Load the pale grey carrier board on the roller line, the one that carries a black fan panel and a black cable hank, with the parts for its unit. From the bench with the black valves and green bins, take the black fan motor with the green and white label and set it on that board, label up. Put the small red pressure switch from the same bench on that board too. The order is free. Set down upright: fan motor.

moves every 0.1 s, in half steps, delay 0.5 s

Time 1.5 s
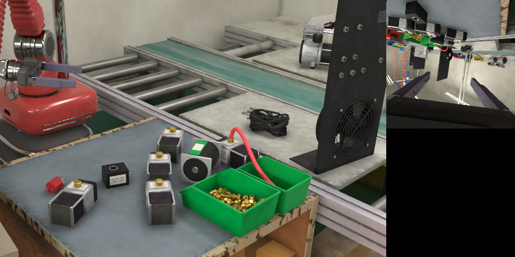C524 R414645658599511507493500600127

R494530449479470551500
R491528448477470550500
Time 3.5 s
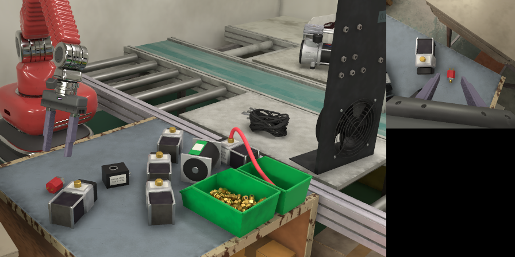C524 R407684599485594470410500544066

hold
R498502501
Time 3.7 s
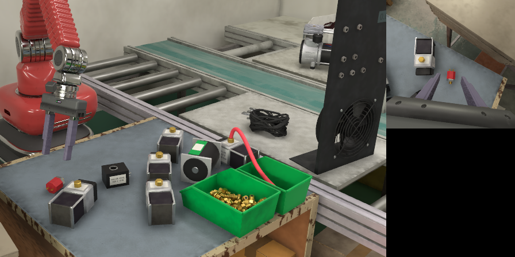C524 R406685599485594470410500544066

R493518504500494500500
R489538501500490500500
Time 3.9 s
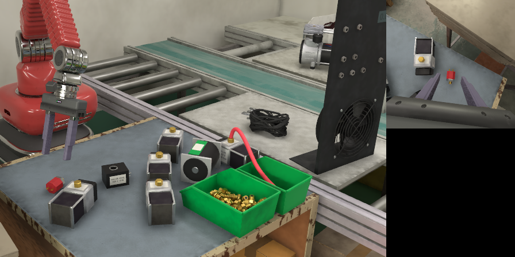C524 R406685599485594469410500544066

R488562495500492500500
R491576491500496500500
R493576490
R494562489
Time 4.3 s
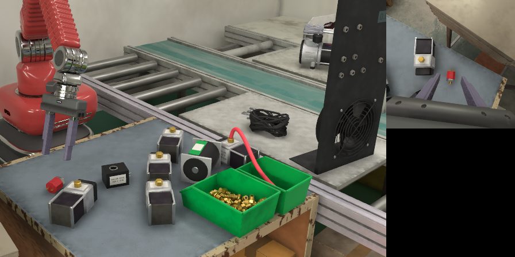C524 R406686599485594469410500543066

R495548491
R497532495
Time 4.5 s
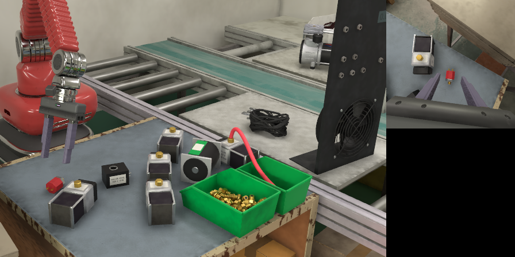C524 R405691599486594468408500540066

R499514498
hold
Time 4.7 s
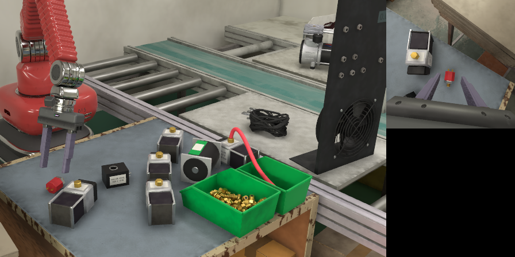C524 R404698598487594469408500539066

R500498500
hold
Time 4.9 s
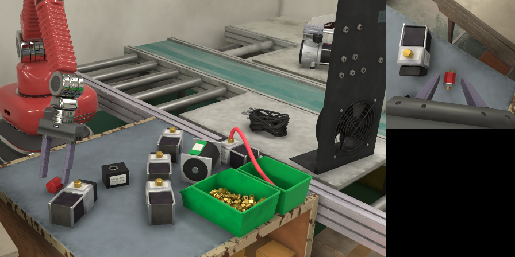C524 R404705597487594469408500539066

hold
hold
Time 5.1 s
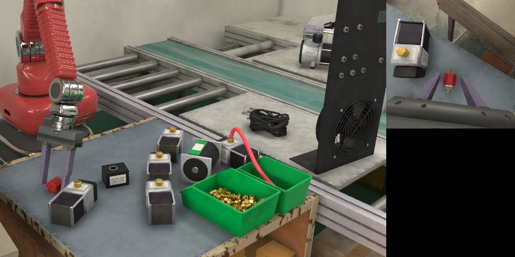C524 R403710596487594469408500539066

R498496501
R498494501
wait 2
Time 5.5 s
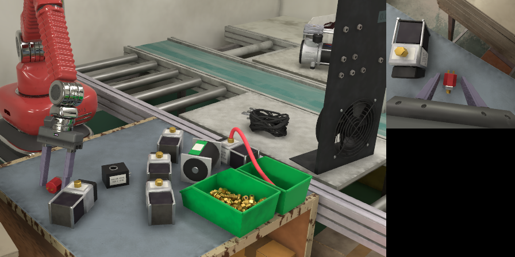C524 R403710596487594468408500539066

R501498502500500500460
R501498502500500500460
R500498500500500500460
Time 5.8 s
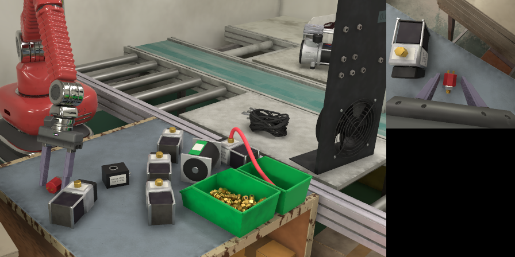C524 R403710596487594468408500539066

hold
R498498501500500500460
R498498501500500500460
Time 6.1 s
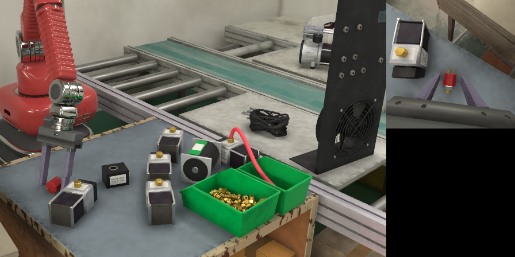C524 R403709596487594468408500539066

R500496500500500500460
R500496500500500500463
